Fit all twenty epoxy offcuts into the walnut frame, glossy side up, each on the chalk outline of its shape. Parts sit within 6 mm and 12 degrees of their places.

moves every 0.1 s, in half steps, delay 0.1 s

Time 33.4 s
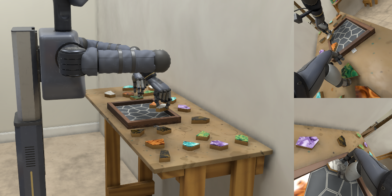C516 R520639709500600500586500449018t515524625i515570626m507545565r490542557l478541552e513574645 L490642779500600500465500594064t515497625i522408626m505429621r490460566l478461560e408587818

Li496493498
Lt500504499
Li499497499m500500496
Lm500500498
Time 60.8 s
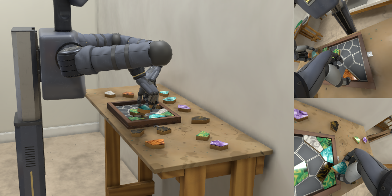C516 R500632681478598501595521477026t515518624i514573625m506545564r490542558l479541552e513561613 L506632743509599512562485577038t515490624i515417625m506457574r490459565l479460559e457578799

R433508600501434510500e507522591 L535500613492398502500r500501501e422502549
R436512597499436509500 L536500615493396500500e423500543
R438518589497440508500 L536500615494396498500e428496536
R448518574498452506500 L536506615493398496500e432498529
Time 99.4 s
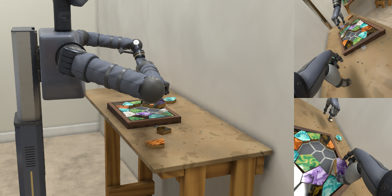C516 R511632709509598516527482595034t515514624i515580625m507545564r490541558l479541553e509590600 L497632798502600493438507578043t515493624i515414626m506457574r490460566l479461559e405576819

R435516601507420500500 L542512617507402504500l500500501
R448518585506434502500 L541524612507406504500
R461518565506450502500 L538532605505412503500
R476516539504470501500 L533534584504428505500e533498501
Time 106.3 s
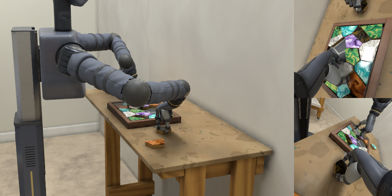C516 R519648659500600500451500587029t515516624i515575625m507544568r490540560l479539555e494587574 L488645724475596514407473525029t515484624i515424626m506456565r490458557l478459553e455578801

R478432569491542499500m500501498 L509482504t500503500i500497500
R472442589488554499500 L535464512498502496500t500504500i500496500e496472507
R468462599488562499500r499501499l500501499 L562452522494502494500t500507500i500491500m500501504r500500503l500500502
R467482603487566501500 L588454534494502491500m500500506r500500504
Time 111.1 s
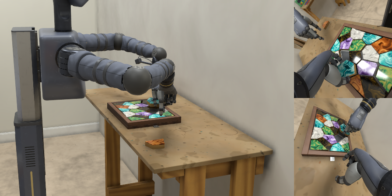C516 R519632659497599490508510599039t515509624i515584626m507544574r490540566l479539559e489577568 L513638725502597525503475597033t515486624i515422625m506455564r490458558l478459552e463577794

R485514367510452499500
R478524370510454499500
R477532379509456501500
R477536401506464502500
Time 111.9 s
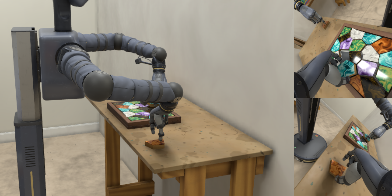C516 R512643621500600500463500593039t515509624i515584626m507544574r490540566l479539559e465576552 L513638725502597525502475597033t515486624i515422625m506455564r490458558l478459552e463577794

hold
hold
R499500502
hold
hold
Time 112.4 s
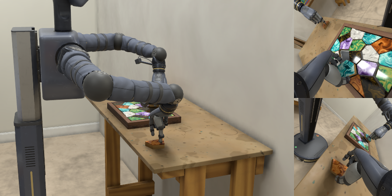C516 R512643620500600500462500592039t515509624i515584625m507544574r490540566l479539559e465576552 L513638725502597525502475597033t515486624i515422625m506455564r490458558l478459552e463577794

R502512501t500505500i500495500 L502508501
R503522502497500501500 L502516501
R502526501t500505500 L502526501
R502524501t500504500i500495500 L502530501
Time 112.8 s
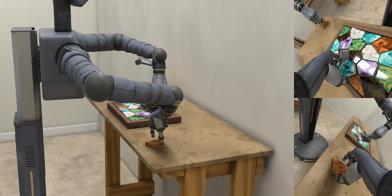C516 R512646621500600499462501592033t515513624i515579626m507544574r490540566l479539559e467577553 L513640725502597525502475597033t515486624i515422625m506455564r490458558l478459552e463579794

R500516500t500504500i500495500 L500524500
R500506500i500495500 L498512499
R500502500t501500500i500498500 L498504499
Rt501505500i501494499m500500499r500500499l500500499 L500502500
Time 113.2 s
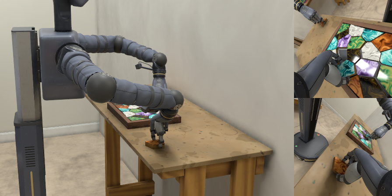C516 R512649621500600499462501592029t515516624i515576626m507544574r490540566l479539559e467578553 L513644725502597525502475597033t515486624i515422625m506455564r490458558l478459552e463581793

Rt500507500i501493499m500500497r500500497l500500497
Rt500508499i501492499
R499496502500502500500t500508499m500500497r500500497 Lt500494500i500505500r500499500
R499480509498506499500m500500497r500500497l501501498 Lt500498500i500502500r500499500
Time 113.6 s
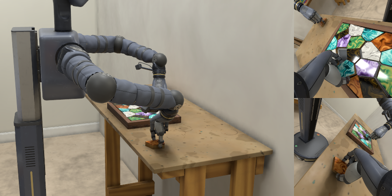C516 R513649621500600499462501592028t515516625i515575625m507544572r490540563l479539557e467578553 L513645725502597525502475597033t515486624i515422625m506455564r490458558l478459552e463581793

R498458521497516498500i501492499m500500497l501501498 L500498500t500501500i500499500r500501500
R497440548489534498500m500500497r500500497l501501498 L500490500t500502500i500498500r500501500
R496430574483552496500m500500497r500501497l500500498 L499482502t500503500i500497500
R498440590481562497500e537490517 L498468503t500504500i500496500
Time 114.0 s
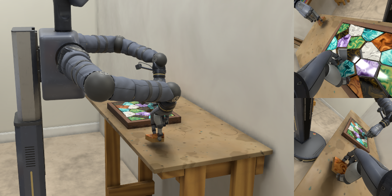C516 R512641626500600495475505597028t515516624i515575625m507544568r490540561l479540555e466577552 L513644725502597525502475597035t515487624i515420625m506455564r490459558l478459552e463581793

R498462593481566499500m500500497l500501498e558492529 L498456503t500508500i500492500m500501505r500500502l500501502
R498476593482566502500 L497450505500498500500m500501507r499499504l500502505
R498488593486568503500r500501499 L491446518497496501500m500501507r500501506
R499494595491572503500 L482440531494496501500m500500505l500500503
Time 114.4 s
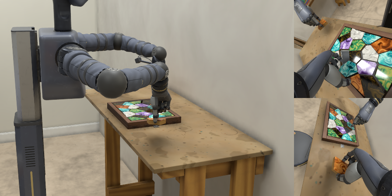C516 R512632644496598481520520596028t515516624i515575625m507544565r490541558l479541553e477575559 L512636726502597525502475597045t515494624i515413625m506456568r490459560l478460554e462577794

R497498599492576504500 L473440547494494501500m500500503r500502503l500500503e453470541
R497500606496580502500 L462452564493490500500m500500502r500500502l501500502
R498500611501586498500 L454464580490488501500r500500502
R497504616504590493500 L446480592487488501500l501500501
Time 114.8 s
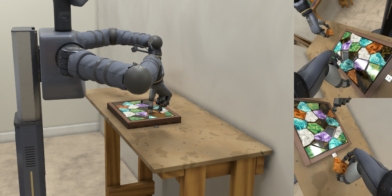C516 R511632665483597481566526571028t515516624i515575625m507544564r490542558l479541552e497577577 L507624735501598521497479598047t515496624i515411625m506457573r490460565l478461558e453571803

R495506619506594487500 L443492597487486501500l500500501
R491514621506594480500 L439500599487486501500
R489520620502592475500e537514705 L438500600487486498500e381502538
R489524606499580476500e514490692 L441500600487486498500
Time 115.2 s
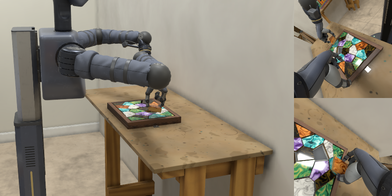C516 R511633691483599497597517514028t515516624i515575625m507544564r490542558l479541552e513581610 L495621755499599512487488599047t515496624i515411625m506457574r490460566l479461560e429574815

R491524585498564477500e497474656 L441500595488486499500
R494522556498542484500e488476608 L448500581490488501500
R497516529498524492500e489486563 L462498561493490500500
R499508509501510496500e495492526 L476498539496494499500
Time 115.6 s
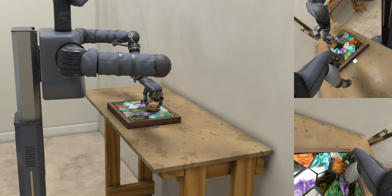C516 R509639711499600499594501466028t515516624i515575625m507544564r490542558l479541552e513577646 L482621776500600501476499597047t515496624i515411625m506457574r490460566l479461560e403573819

R500504500e499498504 L488500521497496501500
Re500498500 L497500508
L499502502
hold
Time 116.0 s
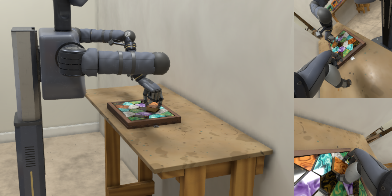C516 R509640711500600500593500463028t515516624i515575625m507544564r490542558l479541552e513577647 L480621780500600499474501596047t515496624i515411625m506457574r490460566l479461560e400574819

hold
hold
R499502497500502500500e500494500
R499504497e501486503 Le500500500
R499506497499502502500e501482503
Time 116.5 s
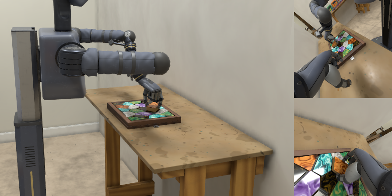C516 R509640711500600500593500463028t515516624i515575625m507544564r490542558l479541552e513577647 L479621780500600500474500597047t515496624i515411625m506457574r490460566l479461560e400573819

R499508497499502502500e499486504
R499508497500502500500
R498508499
R500506500
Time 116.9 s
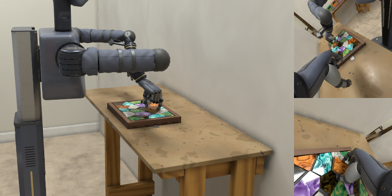C516 R509642710500600499592500462028t515516624i515575625m507544564r490542558l479541552e513574648 L479621781500600500474500597047t515496624i515411625m506457574r490460566l479461560e400573819

hold
R500502500
hold
hold
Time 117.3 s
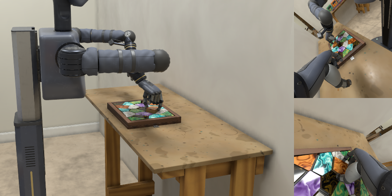C516 R509642711500600499592500462028t515516624i515575625m507544564r490542558l479541552e513575648 L479621780500600500474500597047t515496624i515411625m506457574r490460566l479461560e400573819

hold
Rt501504500i500496500
Rt499500500i500499500
Rt500498500i500501500
Rt500497500i500503500
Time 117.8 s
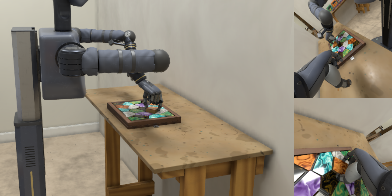C516 R509642711500600499592500462029t515516625i515576626m507544564r490542558l479541552e513575648 L479621780500600500474500597047t515496624i515411625m506457574r490460566l479461560e400574819

Rt500496500i500504500
Rt500493500i500509500m500500502r500500502l500499502
Rm500500506r500499504l500498504
Rl500499503
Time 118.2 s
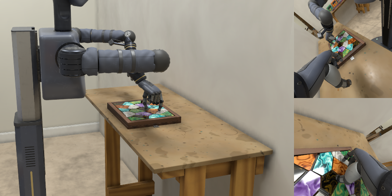C516 R509642711500600499592500462036t515511625i515580626m507544565r490542558l479541553e513575648 L479621780500600500474500597047t515496624i515411625m506457574r490460566l479461560e400574819

Rm500500506l500500503
Rm499500504r500500502l500500503
R499494497m499500503l500500502
R500484493501496503500m500500502r500500502l500500502
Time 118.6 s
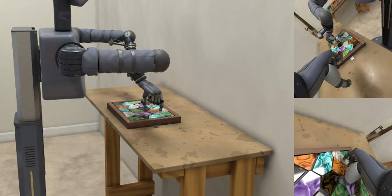C516 R509642711500600499592500462042t515507624i515586626m507544572r490541562l478540557e513575648 L479621780500600500474500597047t515496624i515411625m506457574r490460566l479461560e400574819

R504464476503484509500r500500502
R508442448507468519500
R513424415506450528500r500500502l501499501
R515418387504432534500e488450305
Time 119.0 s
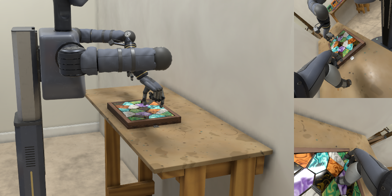C516 R510633703490599501597510478042t515507624i515586626m506544574r490541564l478540559e515567627 L479621781500600499474501597047t515496624i515411625m506457574r490460566l479461560e400574819

R514428375501420527500r500499501
R512450371499416512500
R508472373503416495500
R507492375509420482500
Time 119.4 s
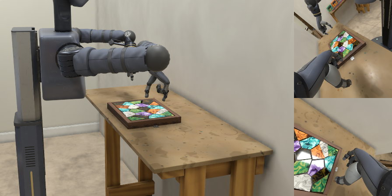C516 R512621680477597493593524527042t515507624i515586626m506544574r490540566l479539560e508563595 L480621780500600500474500597047t515496624i515411625m506457574r490460566l479461560e400574819

R505504388516430477500
R504508407517444478500
R502506436514462483500
R503504466509480489500
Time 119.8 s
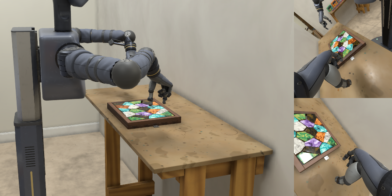C516 R514620655497600497568505574042t515507624i515586626m507544574r490540566l479539559e478571559 L479621780500600500474500597047t515496624i515411625m506457574r490460566l479461560e400574819

R503502488505490496500
hold
hold
hold
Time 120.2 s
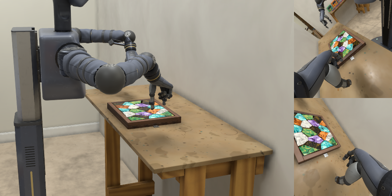C516 R514621652500600500562500578042t515507624i515586626m507544574r490540566l479539559e474572556 L480621781500600500474500597047t515496624i515411625m506457574r490460566l479461560e400574819

R498500499
hold
hold
hold
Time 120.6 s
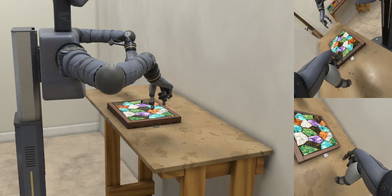C516 R514621652500600500562500578042t515507624i515586626m506544574r490540566l479539559e474572556 L479621780500600500474500597047t515496624i515411625m506457574r490460566l479461560e400574819

hold
hold
hold
hold
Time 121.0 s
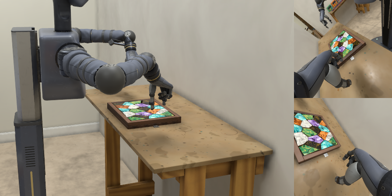C516 R514621652500600500562500578042t515507624i515586626m507544574r490540566l479539559e474572556 L479621780500600500474500597047t515496624i515411625m506457574r490460566l479461560e400574819

hold
hold
hold
hold
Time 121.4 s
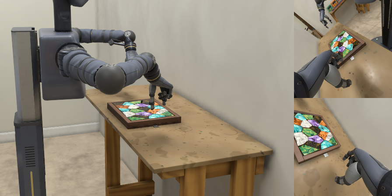C516 R514621652500600500562500578042t515507624i515586626m507544574r490540566l479539559e474572556 L479621780500600500474500597047t515496624i515411625m506457574r490460566l479461560e400574819

done
